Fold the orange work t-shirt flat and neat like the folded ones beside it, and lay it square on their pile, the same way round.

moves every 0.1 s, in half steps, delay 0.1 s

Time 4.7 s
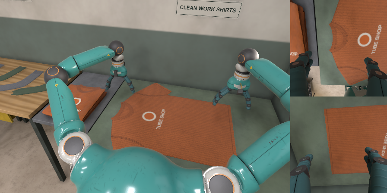C537 R599638418500600500404499528126t500425646i512574647m488574647e618595348 L465647462500600499596500471126t500575645i512426647m488426647e407602417

hold
B504500500
B513500500
B520500499
B518500499
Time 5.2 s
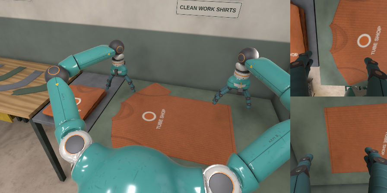C537 R600638421500600501404499528126t500425646i512574647m488574647e618595350 L466647464500600500596500471126t500575645i512426647m488426647e407602419

hold
hold
hold
hold
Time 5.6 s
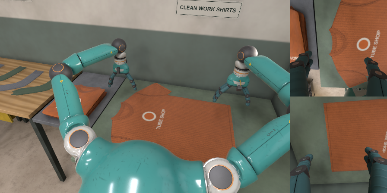C537 R601638425499600500404499528126t500425646i512574647m488574647e620595354 L468647469500600499596500471126t500575645i512426647m488426647e409602424

hold
hold
hold
R503504503500494500500t500503500i500497500m500497500 L501502503500494500500t500497500i500503500m500503500
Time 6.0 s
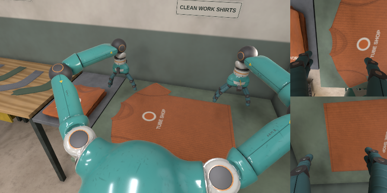C537 R601638425500600500404499528126t500425646i512574647m488574647e620595354 L467647468500600499596500471126t500575645i512426647m488426647e409602424

R507510509500490500500t500512500i500489500m500489500 L502508510500490500500t500488500i500512500m500512500
R508514512500486500500i500488500m500488500 L503510512500486500500t500488500i500512500m500512500
R510514513500484500500t500510499i500489499m500489499 L503510512500482500500t500490500i500511500m500511500
R511514514500480500500t500507499i500490499m500490499 L503512514500480500500t500493500i500511500m500511500
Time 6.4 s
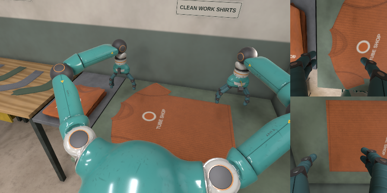C537 R602640427499600500402499520109t500436646i512562647m488562647e620596355 L468649470500600499598500480109t500564646i512438647m488438647e410602425

R512518516500478500500t500506500i500489500m500489500 L504514517500478500500t500494500i500511500m500511500
R515522522500476500500t500506500i500488500m500488500 L505516519500476500500t500494500i500511500m500511500
R516522524500472500500t500506500i500487500m500487500 L506518520500474500500t500494500i500511500m500511500
R516524522500470500500t500507500i500488500m500488500 L506518522500470500500t500493500i500511500m500511500
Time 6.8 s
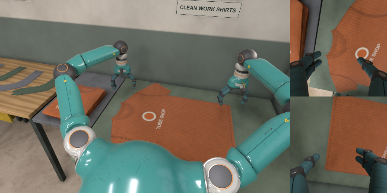C537 R605644430499600500400499505092t500443646i512551647m488551647e619598358 L469651474500600499600500495091t500557646i512449647m488449647e412603426

R516526522500470500500t500508500i500488500m500488500 L506518522502470501500t500492500i500511500m500511500
R518526523501470498500t500509500i500490500m500490500 L507520523502470501500t500491500i500512500m500512500
R517526525501470498500t500509500i500495500m500495500 L507520523500468500500t500491500i500505500m500505500
R517524525500468500500t500509500i500496500m500496500 L505520524500468500500t500491500i500505500m500505500
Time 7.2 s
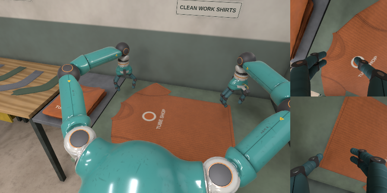C537 R609650436500600500402500479066t500453646i512536647m488536647e619601362 L470656479500600499598500521066t500547646i512463647m488463647e416605428

R517524525500468500500t500509500 L505518524501470498500t500491500
R518526523500470500500t500503500i500496500m500496500 L506518522501470498500t500500499i500502499m500502499
R516526522500470500500t500513498i500488498m500488498 L507520523500470500500t500492498i500509498m500509498e521502507
R517526525500470500500t500502500i500499500m500499500 L507520525502468501500t500496500i500501500m500501500
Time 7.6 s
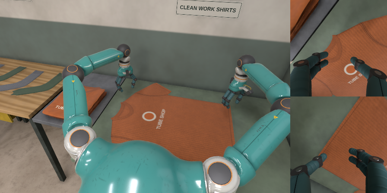C537 R613656442500600500410499456054t500461646i512532647m488532647e617605367 L472660484501600499590500543056t500540646i512467646m488467646e419607431

R517526525500470500500t500512498i500494499m500494499 L507518523502468501500t500495500
R518526523500468500500t500499501i500506501m500506501 L506520522500470500500
R518526523500468500500 L506520522500470500500
R517526525503470499500 L506518522500470500500
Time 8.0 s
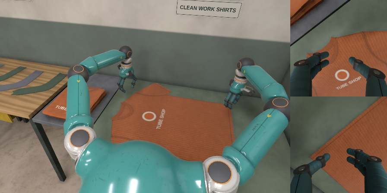C537 R617661447499600499423499436043t500469645i512529646m488529646e615608372 L473665489500600499577500563050t500535645i512468647m488468647e424608432

R516526524501470498500 L507518523500470500500
R517524525500468500500t500499500 L507520525500468500500
R517524525500468500500 L505520524502468501500
R516524522500470500500 L506520522502470501500
